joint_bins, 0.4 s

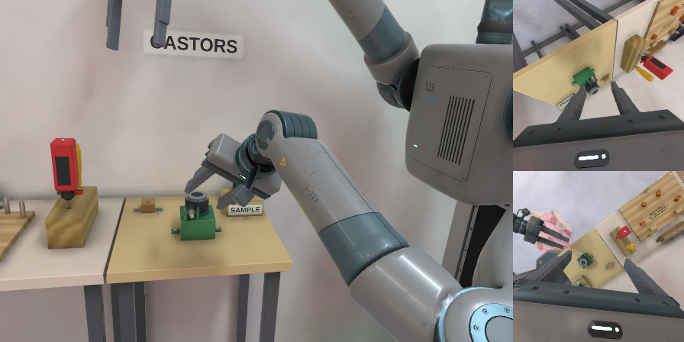R joints 135 -13 144 56 48 89 -65, 738 -202 429, 10 24 -97, 71 -70 -10, 128. L joints 58 32 -56 119 61 -64 -28, 604 -30 156, 35 -71 -62, 86 -1 50, 60. Torso joints 655. Base. Camera 683 663 437, -23 -92 -31, -97 23 6

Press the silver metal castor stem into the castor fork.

done
